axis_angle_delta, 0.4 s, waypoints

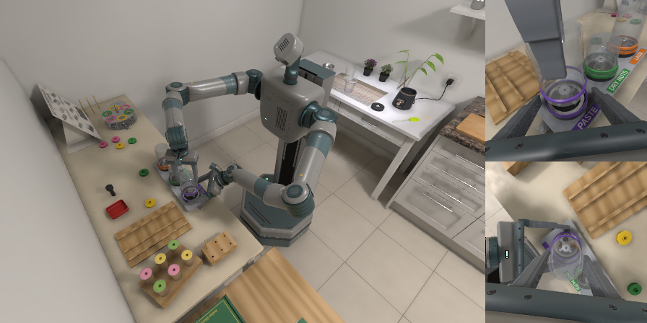R 659 -23 152, 0 0 -100, 73 -69 -1, 72. L 651 -16 45, 62 -53 -57, -65 -76 0, 110. Base. Camera 938 711 1048, -44 -53 -72, -77 64 0

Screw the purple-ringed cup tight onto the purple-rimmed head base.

right position: 0.0 0.0 -2.8; rotation: -0.50 -0.46 0.73 0.7; gripper: 6.2
left position: 0.6 -0.4 -0.5; rotation: -0.34 0.94 -0.02 0.1; gripper: 6.9
base: 0.0 0.0 0.0
